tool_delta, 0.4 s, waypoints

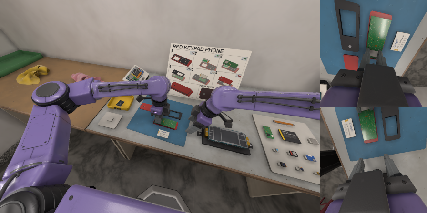R 143 451 290, -32 94 11, 34 1 94, 60. L -4 477 342, 0 100 -1, -34 -1 -94, 23. Base. Head 11 48. Camera 504, 0 75 67, 100 0 0

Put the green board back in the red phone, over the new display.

R500500500 L496500502501500500492 B500500499 E499500
